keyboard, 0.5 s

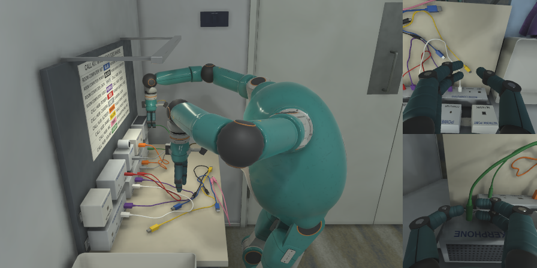R -254 550 1457, -2 100 0, 8 0 -100, 18, tips 0 -18 129, 12 17 130, -12 17 130. L -72 500 821, -4 100 0, -1 0 -100, 23, tips 0 20 145, 12 -20 146, -12 -19 147. Base. Camera 682, 0 38 93, 100 1 0

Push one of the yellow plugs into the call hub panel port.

R> d50 r48 s20 e1 x1
